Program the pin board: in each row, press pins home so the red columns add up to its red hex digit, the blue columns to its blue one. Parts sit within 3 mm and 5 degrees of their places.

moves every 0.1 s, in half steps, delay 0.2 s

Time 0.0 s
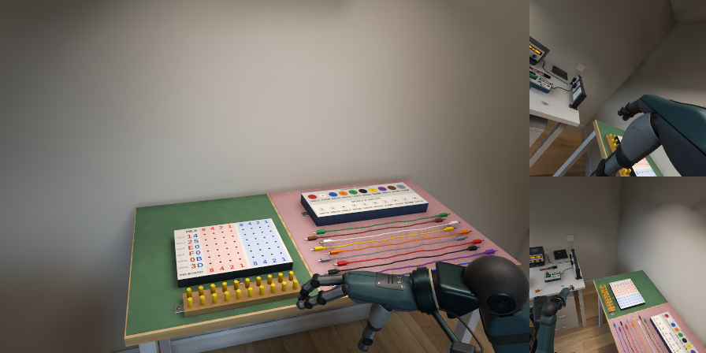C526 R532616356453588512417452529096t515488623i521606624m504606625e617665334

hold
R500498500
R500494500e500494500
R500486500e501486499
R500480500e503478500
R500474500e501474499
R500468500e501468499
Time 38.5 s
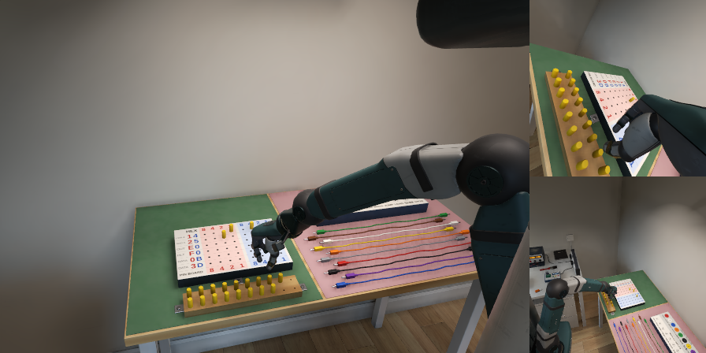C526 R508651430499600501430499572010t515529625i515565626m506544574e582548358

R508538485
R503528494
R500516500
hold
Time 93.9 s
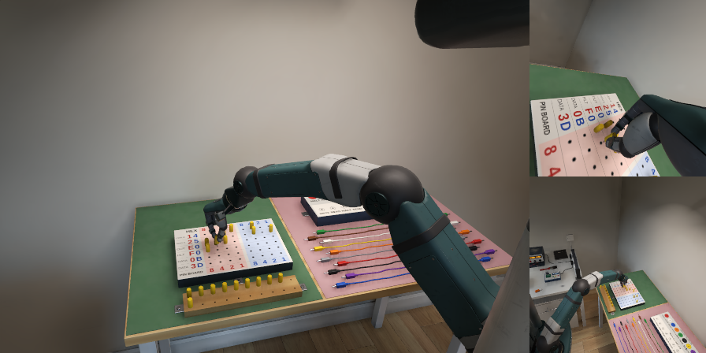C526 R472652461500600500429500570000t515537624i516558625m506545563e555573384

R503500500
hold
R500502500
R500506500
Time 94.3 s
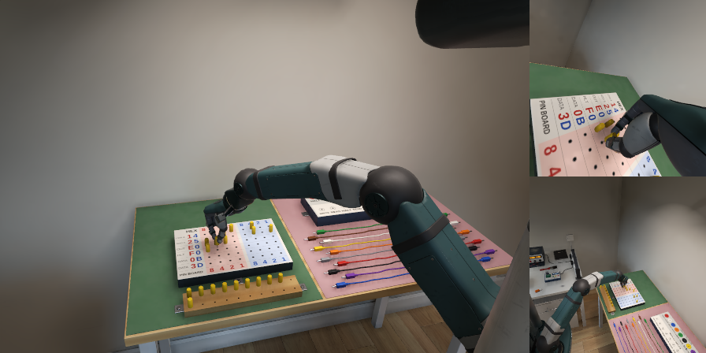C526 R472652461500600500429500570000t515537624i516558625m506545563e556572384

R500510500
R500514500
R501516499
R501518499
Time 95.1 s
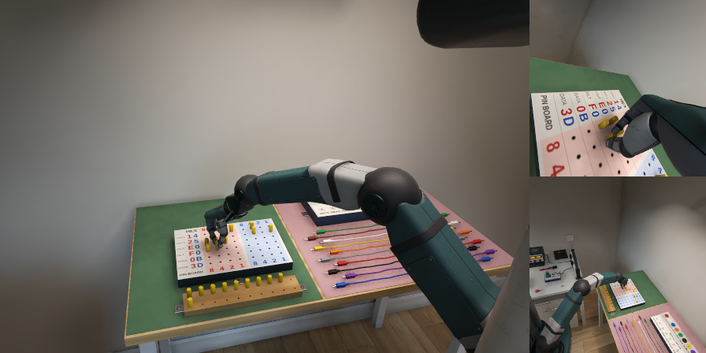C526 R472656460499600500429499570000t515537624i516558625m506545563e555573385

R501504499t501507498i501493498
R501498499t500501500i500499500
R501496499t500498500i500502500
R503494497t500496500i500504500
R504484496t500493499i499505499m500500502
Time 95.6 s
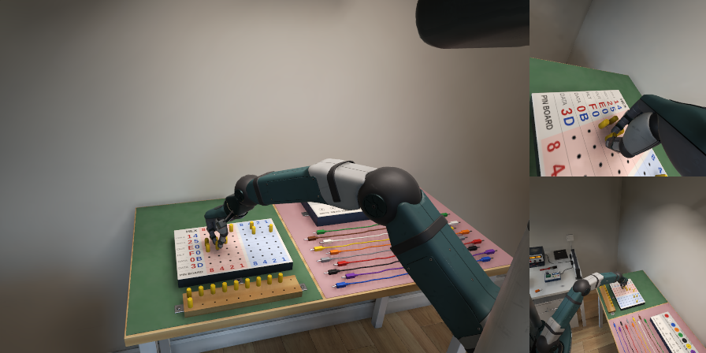C526 R472656460500600500429500570001t515536625i516559626m506545563e555573384

R506476495t500494500i499505499m500497504
R512478492m500500505
R518486490i500501500m500500504
R515496492m500501507
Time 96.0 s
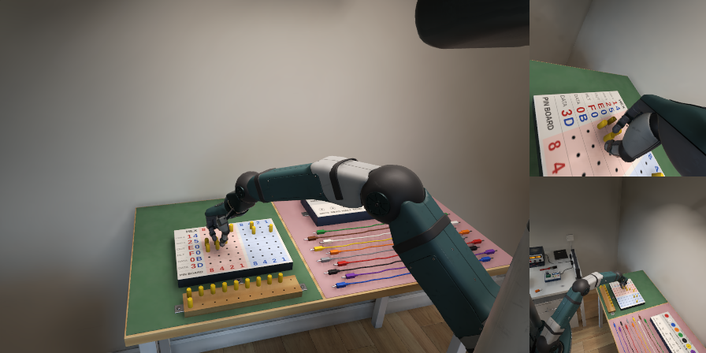C526 R473653459500600500429500570009t515530624i515564625m506544564e556572383

R507506496m500500506
R504522499m500500505
R503532500
R504540499499500499500i500500501
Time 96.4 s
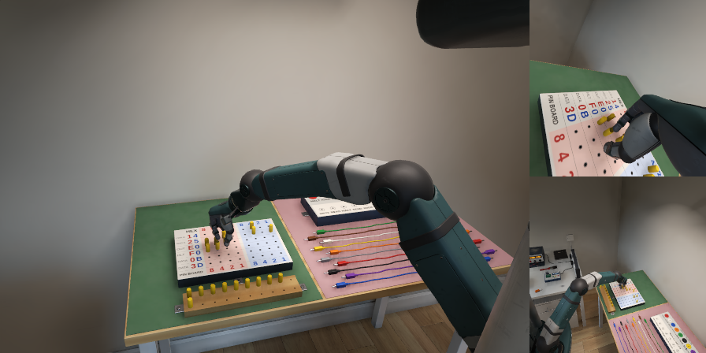C526 R476653458500600500429500570011t515529624i515565625m507544572e558569382

R504546499
R506542497
hold
Ri499503502
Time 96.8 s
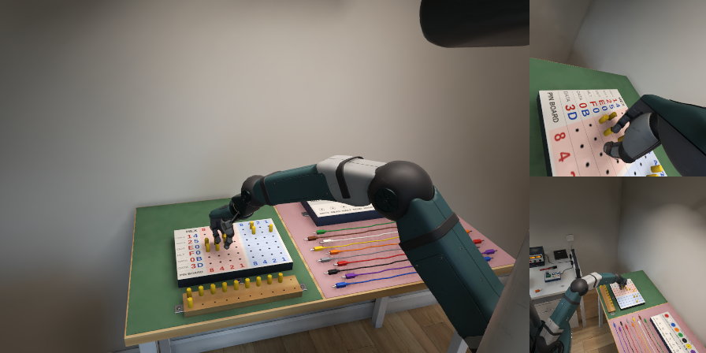C526 R476654458498600503429497570010t515529624i516563624m507544574e558569382

Ri499504502
R506538497
R506520497i499505502
R504500496
R499486490
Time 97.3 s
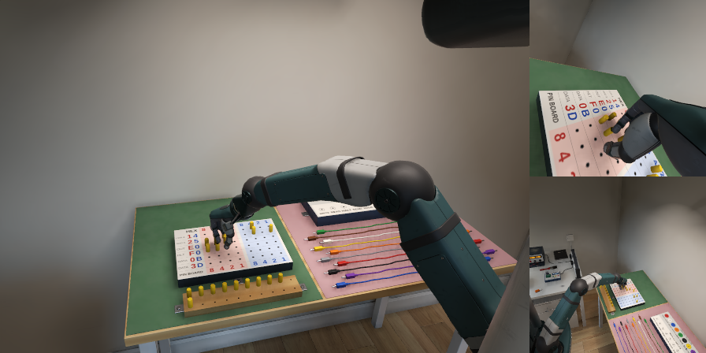C526 R476654458497600503429496570010t515528624i515563625m507544574e558569382

R494476478497496497500i500502501
R489476458499494499500i500499499
R483484443500492500500i500498499
R479492430500488500500i500498499
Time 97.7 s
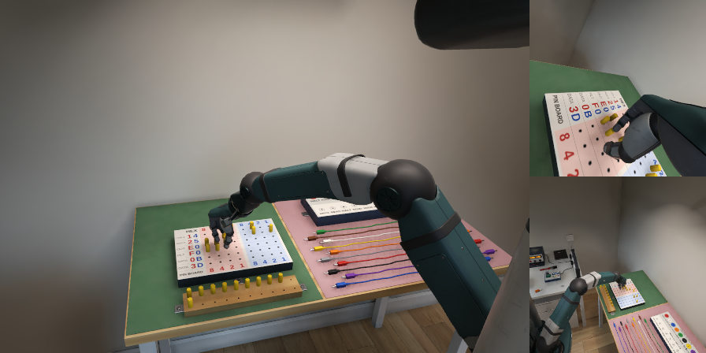C526 R476651455500600500428500569012t515528624i515567627m507544574e559568380

R476498420500486500500
R473500414500486500500i500499500
R472500412499486499500
R473500411499484499500
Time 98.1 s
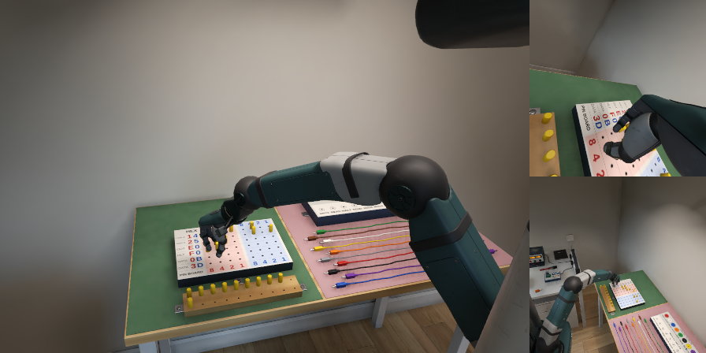C526 R471649441500600501422499563011t515529624i515565626m507544574e559563373

R473502414500484500500
R477508424500486500500
R481516434500490500500
R485528451499492501500
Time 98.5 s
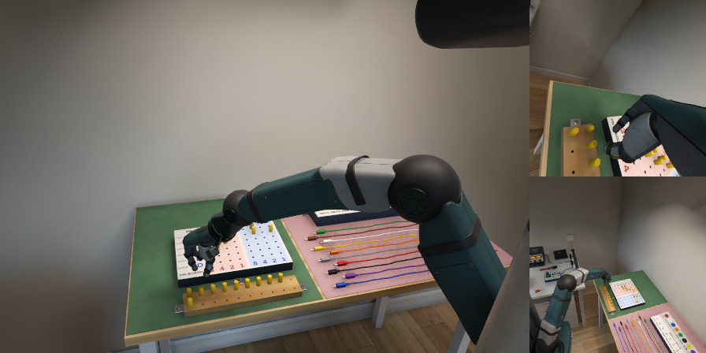C526 R466649422500600501416500553011t515528624i515565626m507544574e559560366

R490538468
R494536484500498500500
R497528494
R499516499
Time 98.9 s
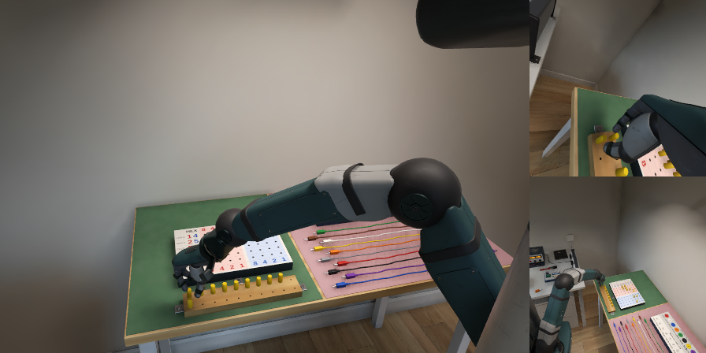C526 R462656411500600500412500548011t515528624i515565626m507544574e557561364

hold
R501502499
hold
R500500500
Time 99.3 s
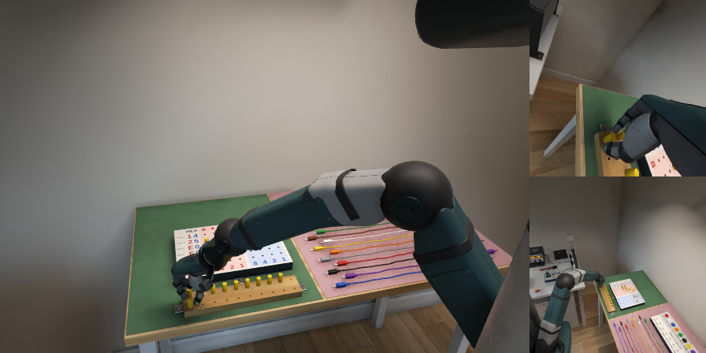C526 R462659411500600500412500548011t515528624i515565626m507544574e556561364

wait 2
R499502501t500505500i501494500
R499504501
Rt500505500i501493500
R500502500t500505500i500494500
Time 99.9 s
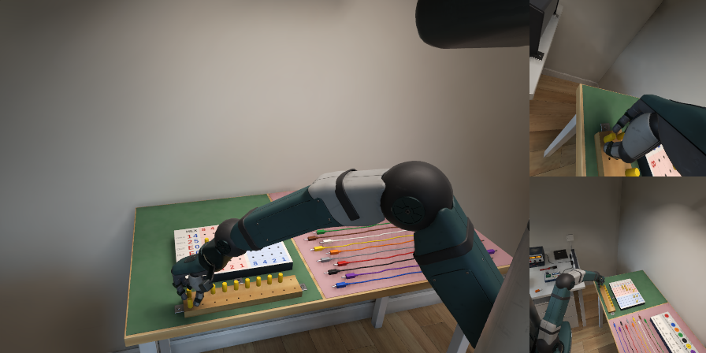C526 R462660411500600500412500548007t515531624i515562626m507544574e555562364

R500500500t500504500i500494500
R500498500t501502499i501496498
R500492500t501508497i502491496m500500498
R500482500t502514495i503486494m500500497
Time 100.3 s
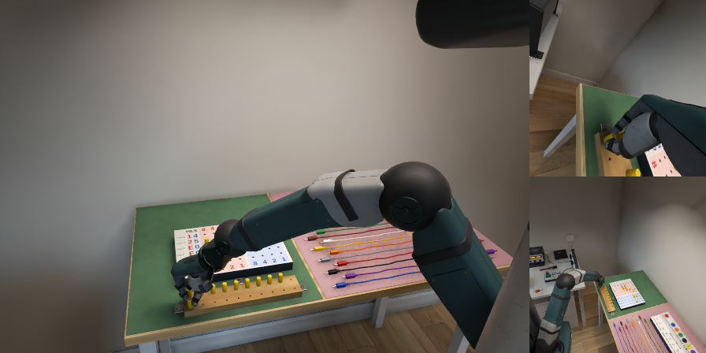C526 R462660411500600500412500548002t515534625i516557627m507544574e555562364

R501470499t501515495m500500497
R501460501i502486495m500500497
R505456512500502500500m500500497
R509460524499506499500t502513496m500500497
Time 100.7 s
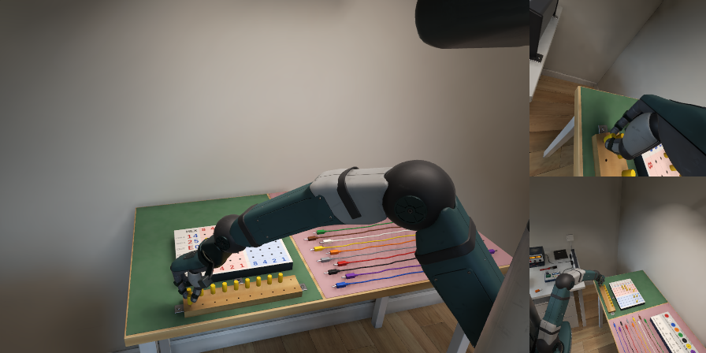C526 R462655411500600500412500548000t515535624i517556625m507544571e558560363

R513468545499508499500m500500497
R520478563500512500500
R526490579500514500500m500500497
R531498591500516500500
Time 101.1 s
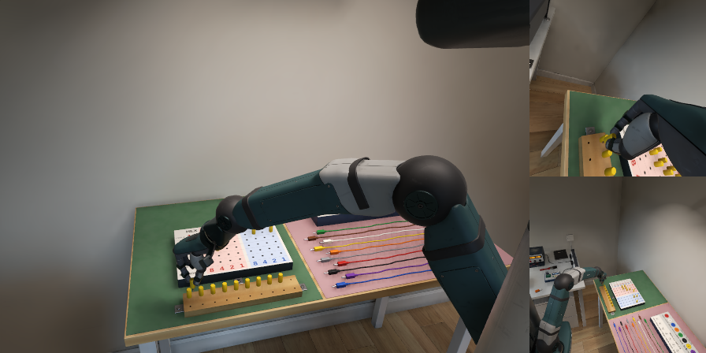C526 R464648416500600500414500551000t514535624i517556626m507544568e560559364

R531500596500516500500t503514496m500500497
R532500595500516500500
R534498597501516501500
R534500597501516501500m500501499
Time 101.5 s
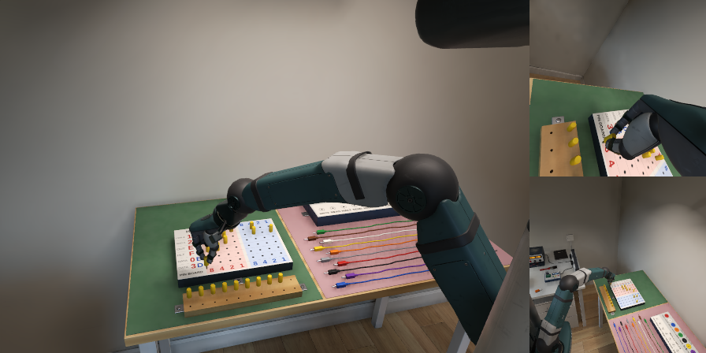C526 R470646437500600499422501562000t515535624i517556626m507544564e560562373

R528506585500512500500
R523510571501510499500
R519520550501508501500
R514526533501506501500
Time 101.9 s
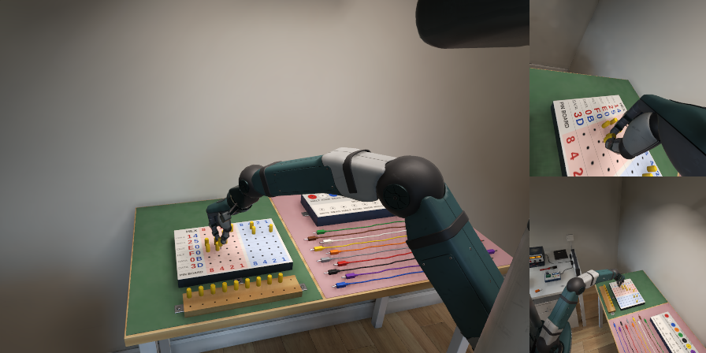C526 R476647456500600499429501570001t515535624i517556626m507545563e559567381

R508522517
R503516506
hold
hold
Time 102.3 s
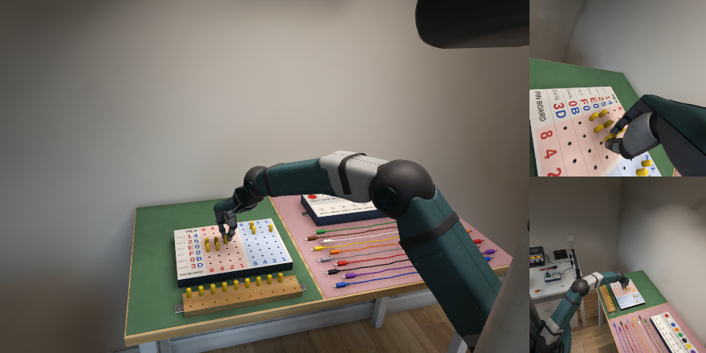C526 R479652462500600500431500573001t515535624i517556626m507545563e559570384

hold
R500504503
R501510504
R500514503
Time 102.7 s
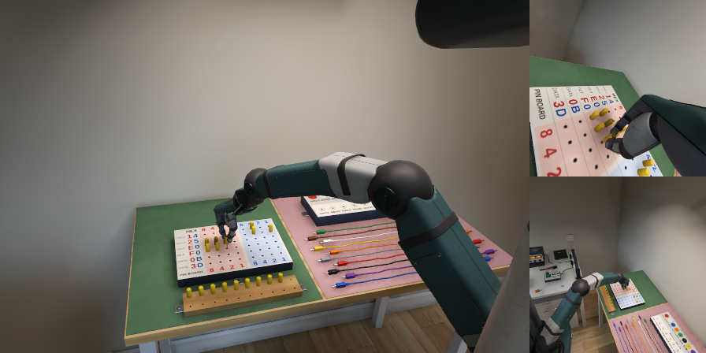C526 R479653462500600500431500572001t515535624i517556626m507545563e559570384

R500516500
R501516499
R503518497
hold
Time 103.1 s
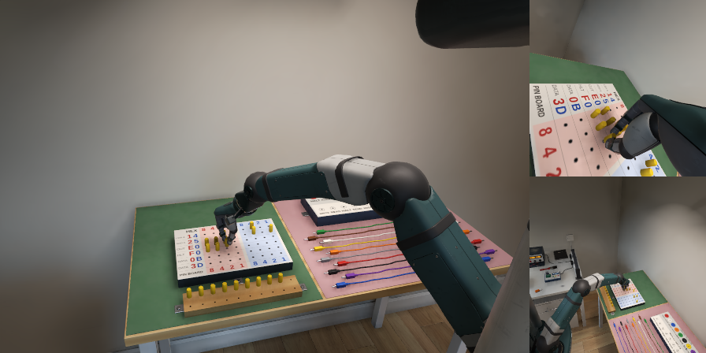C526 R479656463500600500431499573001t515535624i517556626m507545563e558571385

hold
hold
R501502499t502507498i501493498
R501500499t499500500i500499500
R501498499t500498500i500502500
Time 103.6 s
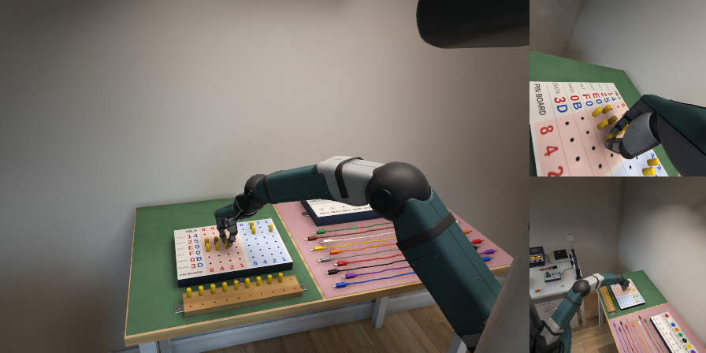C526 R479656463499600501431499573001t515535624i517556626m507545563e558571385

R501492499t500496500i500504500
R503484497t500493500i499507499m500500502
R506476495t500495500i498507499m500500504
R513478491t500498500i499504500m500499504
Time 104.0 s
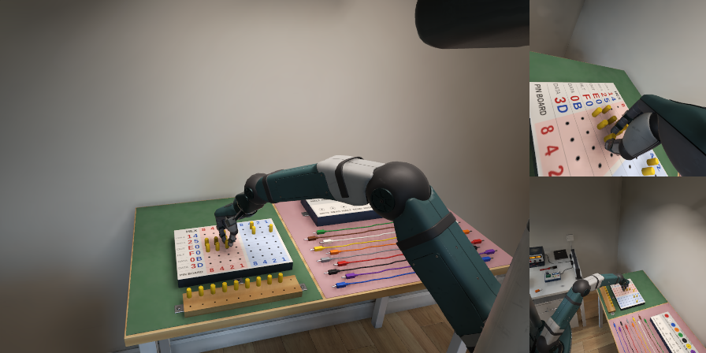C526 R479655462500600500431500573005t515532624i517560626m507545563e559570384

R518486487m500499507
R516496488m500500504
R510506493m499501504
R503522497m499500502
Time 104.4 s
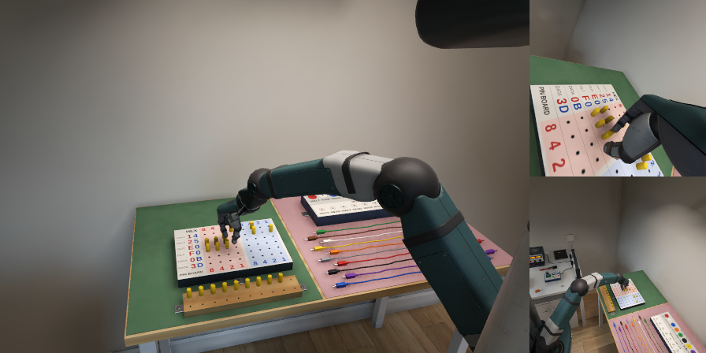C526 R481652460500600500431500573011t515528624i515565626m507544568e561567382

R501532499m500500502
R503540497m500500502
R503542500i499500500m500500502
R504544499496500496500
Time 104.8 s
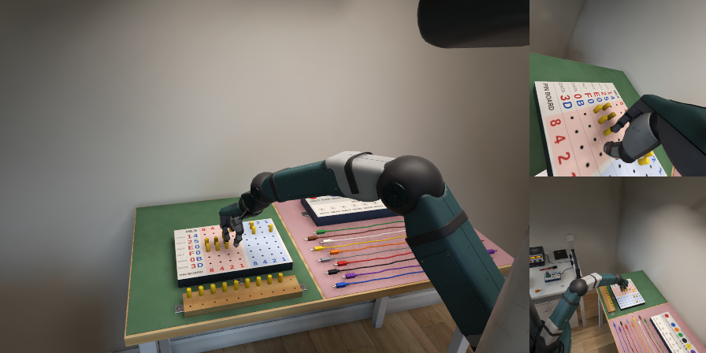C526 R482654460499600502431498573010t515529624i516564625m506544572e561567382

hold
Ri499502501
Ri499503501m500500501
R507538496
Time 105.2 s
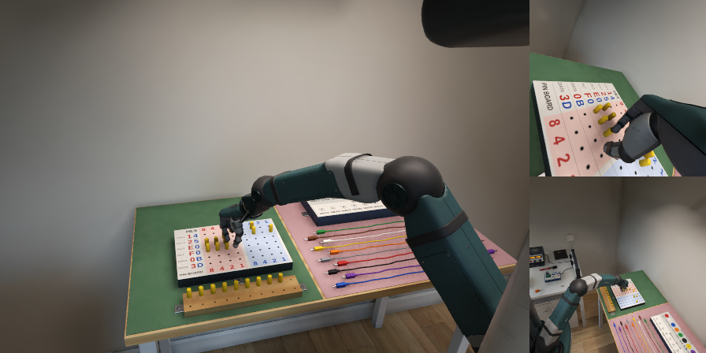C526 R482654460497600503431496573010t515529624i515563624m506544574e561567382

R507520496
R504500496i499503502
R499484490
R491474481497496497500
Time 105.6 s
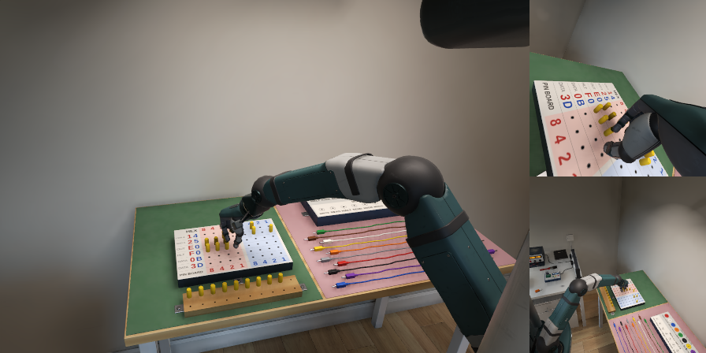C526 R482654459498600502431498573011t515529624i515566625m506544574e561567381

R482476465499492499500i500498499
R473486452500490500500
R465494437500488500500
R461496427500486500500i500499500
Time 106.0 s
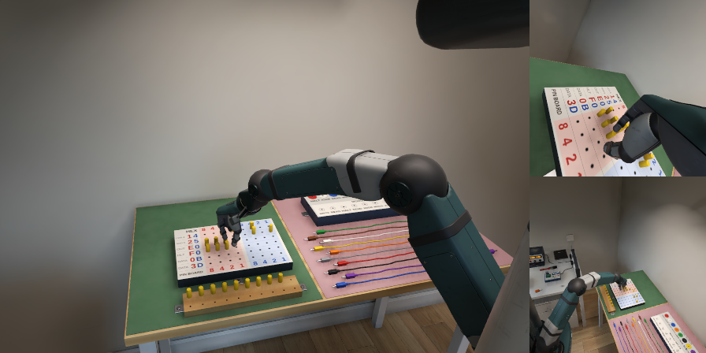C526 R480650454500600500429500570011t515529624i515566626m506544574e561564378

R458500424499486499500
R457500423499486499500
R457500423500486500500
R458502424500486500500
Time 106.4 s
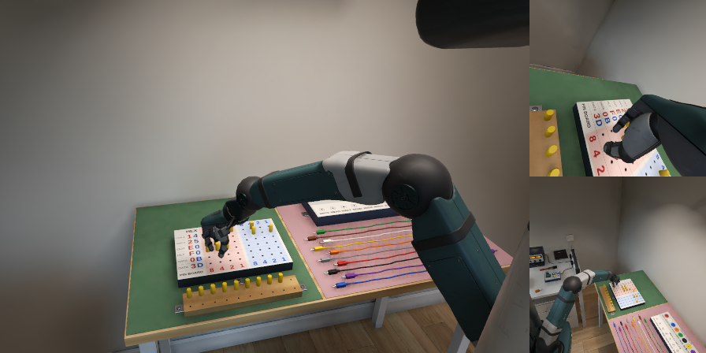C526 R471649438500600500422500562011t515529624i515565626m506544574e559562372

R462508432500488500500
R467518443500490500500
R478530458500492500500
R486538472
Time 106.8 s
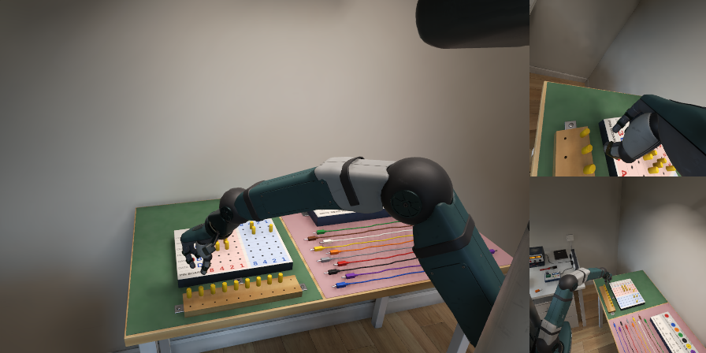C526 R463650423500600500416500554011t515529624i515565626m506544574e556562367

R492534485500498500500
R497528494
R499518499
hold
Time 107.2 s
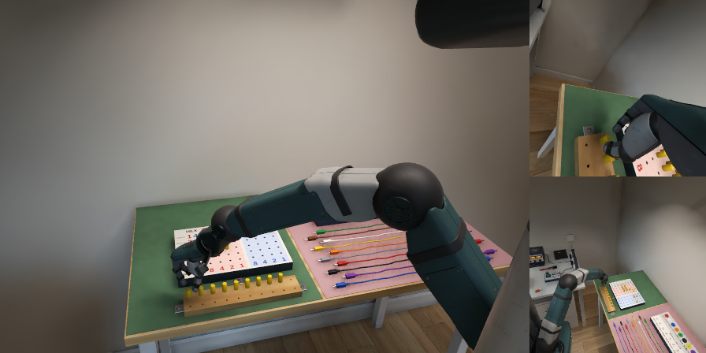C526 R460657419500600500414500551011t515529624i515565626m506544574e554564367

R500500500
hold
hold
R500500500
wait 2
R500504500t500505500i501494500
R501506499
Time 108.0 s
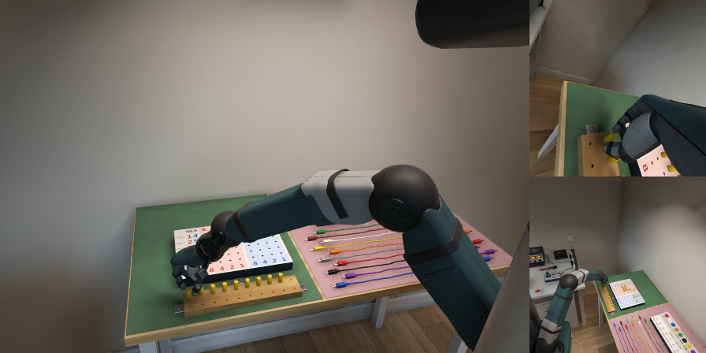C526 R460659418500600500414500551011t515529624i515565626m506544574e553564368

Rt500505500i501494500
Rt500505500i500494500
R500498500i500494500
R500496500t500502499i500496498
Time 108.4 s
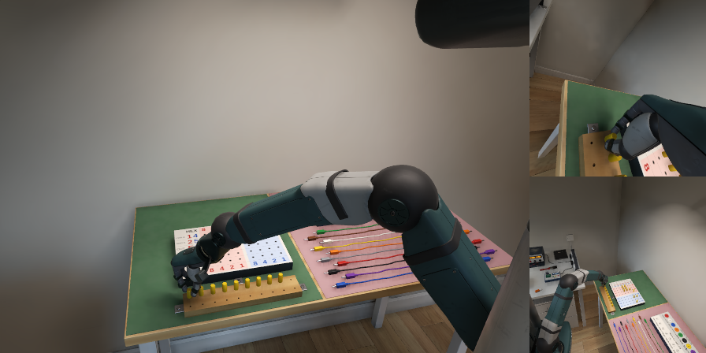C526 R460660418500600500414500551003t515534625i516559626m506544574e553565368

R500492500t501507497i502491496m500500498
R500482500t502513495i503487494m500500497
R500470500t502515495i503487495m500500497
R501460501i502487495m500500497
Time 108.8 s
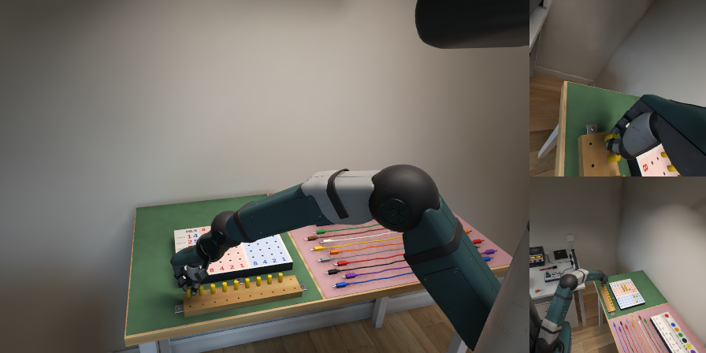C526 R460658418500600500414500551001t515534624i517556625m506544573e554564367

R507458510500502500500m500500497
R513458523500506500500m500500497
R522468539500508500500m500500497
R531478555500510500500
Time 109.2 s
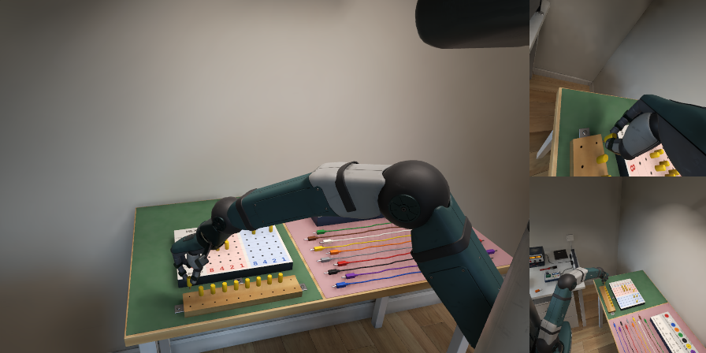C526 R461649421500600500415500552000t515535624i517556625m506544569e557561367

R539488570500514500500m500500497
R544496581500516500500
R545500586500516500500m500500497
R548500586500516500500
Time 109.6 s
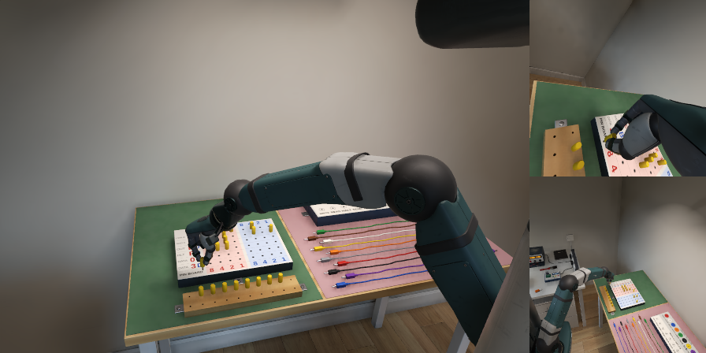C526 R469646435500600500420500561000t515535624i517556625m506544566e560561371

R548500586500516500500m500501497
R547500584500516500500
R542506576500514500500
R537512564500512500500
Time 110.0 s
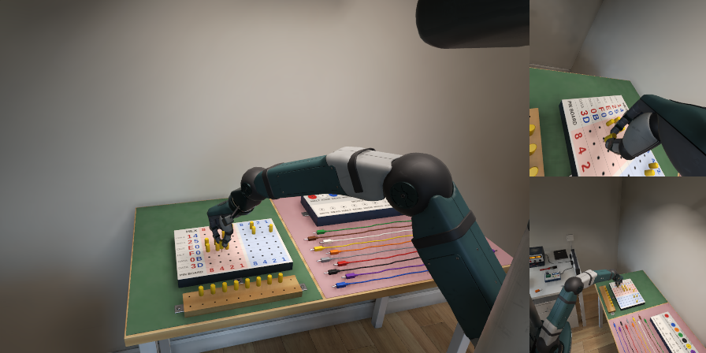C526 R478646451500600500428500569001t515535624i517556625m506545563e561563376

R529520547503508500500
R518526529503504500500
R511522515
R503514506
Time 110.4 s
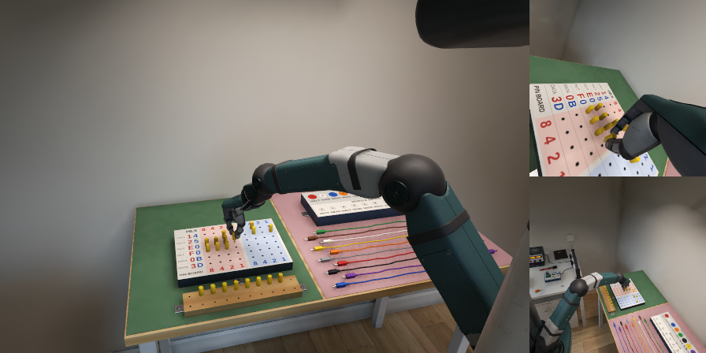C526 R485650463500600500433500574001t515535624i517556625m506545562e562566382

R501508501
hold
hold
hold
